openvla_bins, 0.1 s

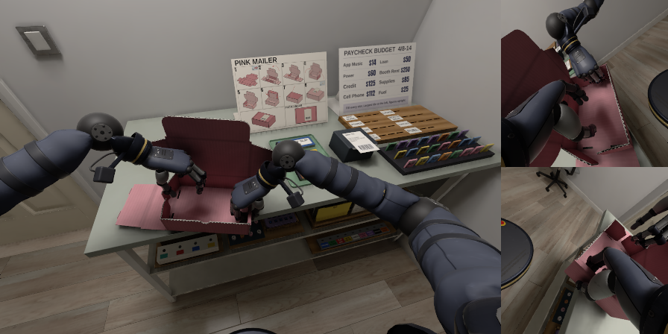R -7 141 574, 3 70 71, -97 18 -14, 3, tips 18 35 123, 22 55 123, 5 51 120, -10 46 60, -22 42 51. L -167 61 527, 8 72 69, -97 21 -11, 50, tips 15 -14 124, 23 -79 125, 6 -78 125, -10 -40 65, -21 -39 59. Base. Head -12 45. Camera 1330, 0 -71 -70

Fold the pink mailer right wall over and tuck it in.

128 128 128 128 128 128 0 128 128 128 128 128 128 128 128 128 128 128 128 128 128 128 130 127 133 128 123 134 136 128 128 128 128 127 128 128 128 128 128 128 128 128 128 128 128 128 128 128 128
